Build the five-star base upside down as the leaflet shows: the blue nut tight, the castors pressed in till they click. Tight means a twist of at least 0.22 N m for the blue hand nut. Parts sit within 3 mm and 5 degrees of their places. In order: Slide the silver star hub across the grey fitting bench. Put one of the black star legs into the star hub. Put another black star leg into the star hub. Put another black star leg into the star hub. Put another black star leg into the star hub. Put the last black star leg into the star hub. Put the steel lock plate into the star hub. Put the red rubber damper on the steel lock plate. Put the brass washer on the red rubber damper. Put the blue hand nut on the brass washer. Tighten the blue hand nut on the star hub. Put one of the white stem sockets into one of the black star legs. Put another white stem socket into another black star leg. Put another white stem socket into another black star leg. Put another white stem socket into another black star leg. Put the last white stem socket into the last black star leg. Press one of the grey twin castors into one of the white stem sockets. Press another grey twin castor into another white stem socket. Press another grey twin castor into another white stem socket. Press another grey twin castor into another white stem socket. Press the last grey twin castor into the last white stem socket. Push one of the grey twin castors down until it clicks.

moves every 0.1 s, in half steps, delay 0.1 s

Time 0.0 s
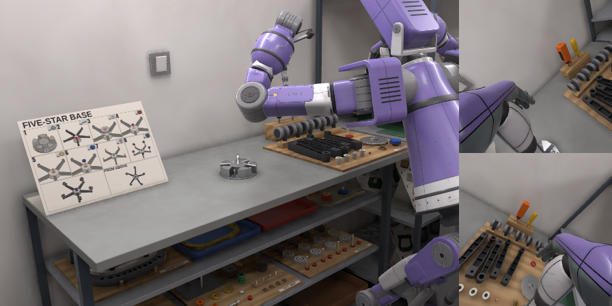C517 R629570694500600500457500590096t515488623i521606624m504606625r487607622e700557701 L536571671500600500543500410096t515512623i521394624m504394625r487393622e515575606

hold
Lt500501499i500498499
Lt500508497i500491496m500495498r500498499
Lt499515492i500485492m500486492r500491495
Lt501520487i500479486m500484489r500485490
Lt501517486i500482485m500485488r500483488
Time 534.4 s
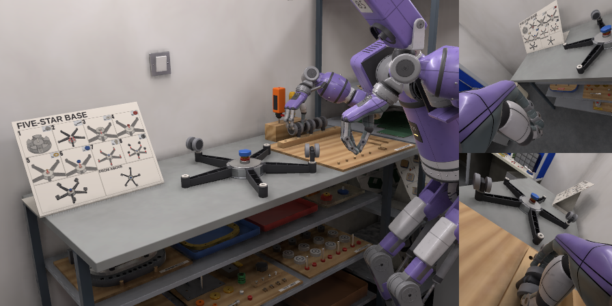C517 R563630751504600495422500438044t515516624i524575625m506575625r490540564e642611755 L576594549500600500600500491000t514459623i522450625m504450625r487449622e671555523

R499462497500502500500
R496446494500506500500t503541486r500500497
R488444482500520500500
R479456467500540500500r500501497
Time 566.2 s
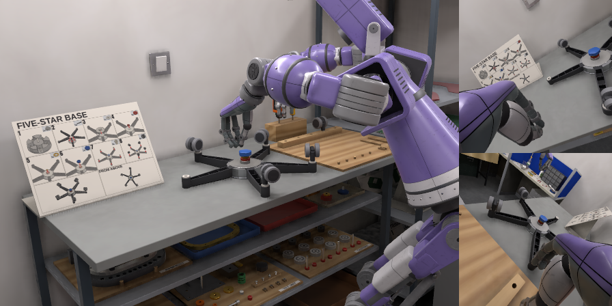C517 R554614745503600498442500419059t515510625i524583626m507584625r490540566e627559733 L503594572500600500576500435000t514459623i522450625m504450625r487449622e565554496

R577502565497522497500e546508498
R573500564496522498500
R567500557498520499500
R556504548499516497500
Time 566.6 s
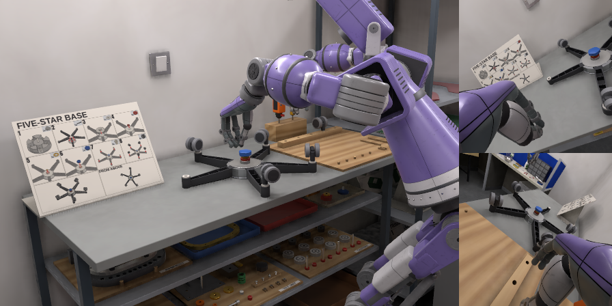C517 R569614758504600496429500429059t515510625i524583626m507584625r490540566e637560733 L503595572500600500576500435000t514459623i522450625m504450625r487449622e565554496

R543508536499512497500
R526514522
R513518510500504500500
R503512503
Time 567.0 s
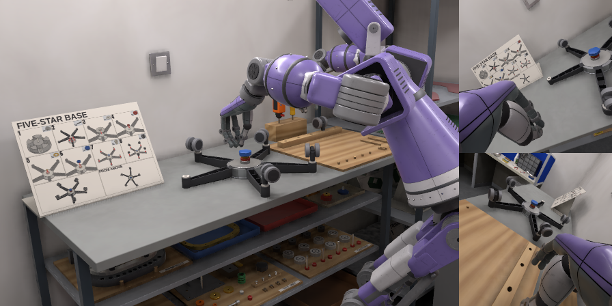C517 R579615766504600495423500436059t515510625i524583626m507584625r490540566e641562733 L503594572500600500576500435000t514459623i522450625m504450625r487449622e565554496

hold
hold
hold
B499499500
B497494499
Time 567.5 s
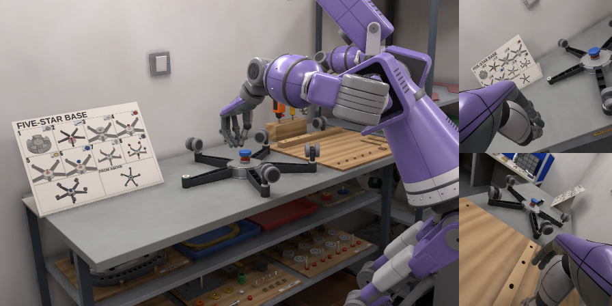C517 R579617766504600495422500437059t515510625i524583626m507584625r490540566e641563733 L503594572500600500576500435000t514459623i522450625m504450625r487449622e565554496

B492486498
B488479497
B486476497
B488479498
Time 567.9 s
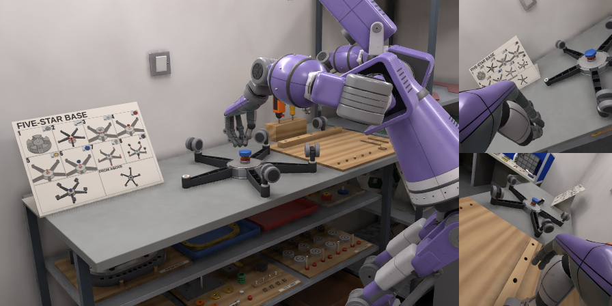C517 R584617769504600495422500437059t515510625i524583626m507584625r490540566e647563736 L507595575500600500575500434000t514459623i522450625m504450625r487449622e569554499

B492487499
hold
hold
hold
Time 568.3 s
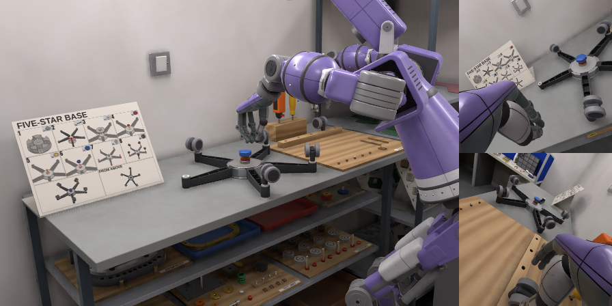C517 R592617774504600495422500438059t515510625i524583626m507584625r490540566e654563740 L514594580500600500575500434000t514459623i522450625m504450625r487449622e575554503

hold
hold
hold
R500500500
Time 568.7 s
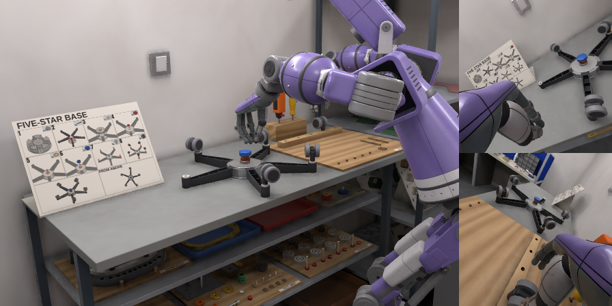C517 R591617774504600495422500437059t515510625i524583626m507584625r490540566e653563740 L513594580500600500575500434000t514459623i522450625m504450625r487449622e574554503

hold
hold
R503512503
R504524506
R504536506
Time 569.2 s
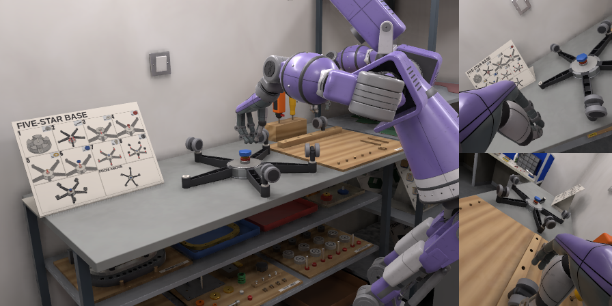C517 R592618774504600495422500437059t515510625i524583626m507584625r490540566e653563740 L513594580500600500575500434000t514459623i522450625m504450625r487449622e574554503

R503540503
R504540502
R502534501
R500528500
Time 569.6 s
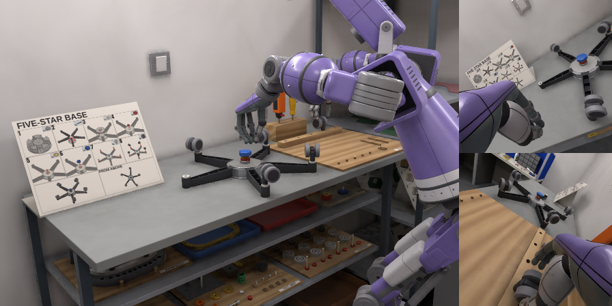C517 R592626775504600495422500437059t515510625i524583626m507584625r490540566e652565740 L513594580500600500575500434000t514459623i522450625m504450625r487449622e574554503

R497520501
R500510500
hold
hold
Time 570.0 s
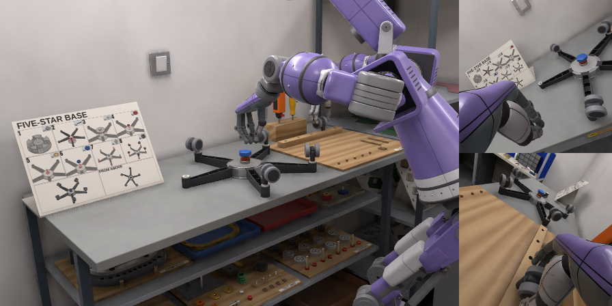C517 R592630775504600495422500437059t515510625i524583626m507584625r490540566e651567740 L513594580500600500575500434000t514459623i522450625m504450625r487449622e574554503

R500500500
Rt500502500i500498500m499497500
Rt500504500i500495500m499495500
Rt500505500m500495500
Rt500504500i500495500m500495500
Rt500504500i500495500m500495500
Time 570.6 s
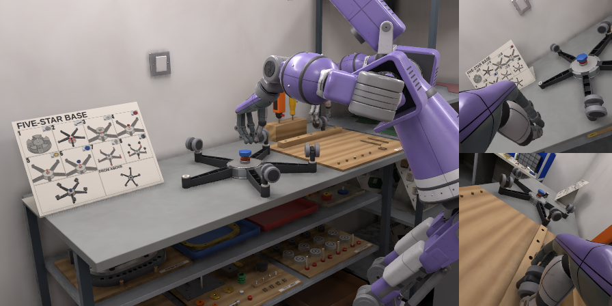C517 R592630775504600495422500437051t515513625i524579626m506579626r490540566e651567740 L513594580500600500575500434000t514459623i522450625m504450625r487449622e574554503

Rt500504500i500494500m500495500
Rt500506499i500497499m500497499
Rt501523496i499490498m500490497r500500498
Rt503537489i498483496m500484494r500500497
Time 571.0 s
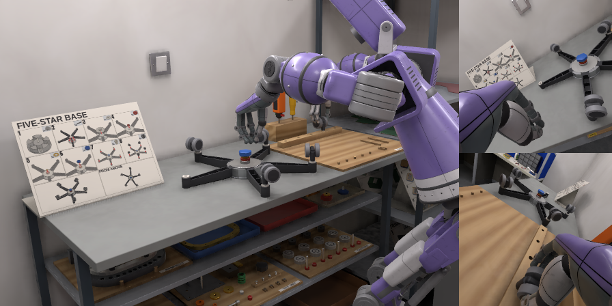C517 R592630775504600495422500437047t515514625i524576626m506576626r490540566e651567740 L513594580500600500575500434000t514459623i522450625m504450625r487449622e574554503

Rt504541486i498480495m499481493
R500498500t504541486i498478495m499479493r500500497
R500490500m499478493r500500497
R500478500t503540486
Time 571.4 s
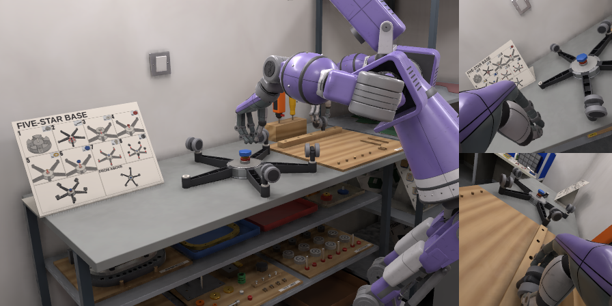C517 R592630775504600495422500437043t516517624i524576625m506576625r490540562e651567740 L513594580500600500575500434000t514459623i522450625m504450625r487449622e574554503

R500466500r500501497
R500460500
R500464500
R500474500r500501498
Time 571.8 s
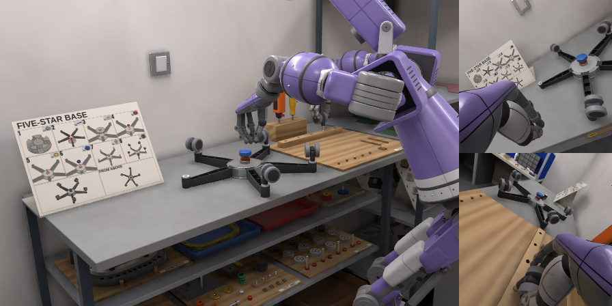C517 R592624775504600495422500437043t516517624i524576625m506576625r490541559e652565740 L513594580500600500575500434000t514459623i522450625m504450625r487449622e574554503

R500488500
hold
Rr500501499
hold
hold
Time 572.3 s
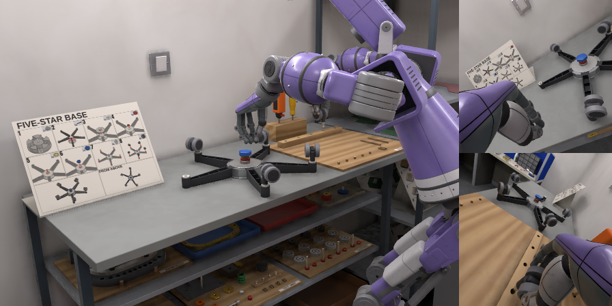C517 R592621775504600495422500437043t516517624i524576625m506576625r490543556e652564740 L513594580500600500575500434000t514459623i522450625m504450625r487449622e574554503

B500502499
B501504498
B502507497
B502509496
B503512494
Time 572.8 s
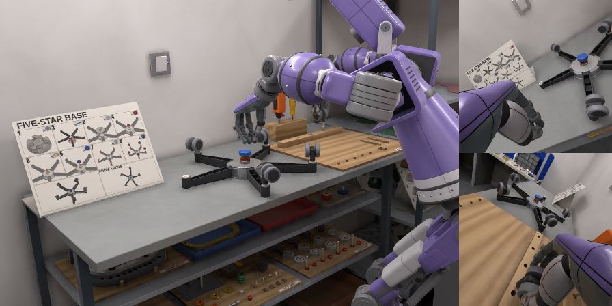C517 R592621774504600495422500438043t516517624i524576625m506576625r490543556e652564739 L512594579500600500575500433000t514459623i522450625m504450625r487449622e573554502

B503515493
B504518492
B504521490
B505523489
